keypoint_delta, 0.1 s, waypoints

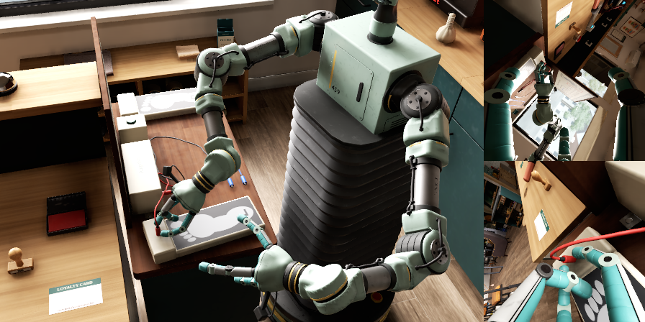R -189 1044 861, -70 60 -40, 50 80 34, 33, tips 0 28 102, 19 11 146, -20 11 147. L -1 891 656, -80 28 52, -59 -42 -69, 142, tips 0 82 147, 71 -41 147, -71 -41 147. Base. Camera 1122, 2 68 73, 100 -3 0

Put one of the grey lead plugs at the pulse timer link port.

R520469512499499500498500499t500500499i499500501m500500499 L500499501500501499500502499 B500500500
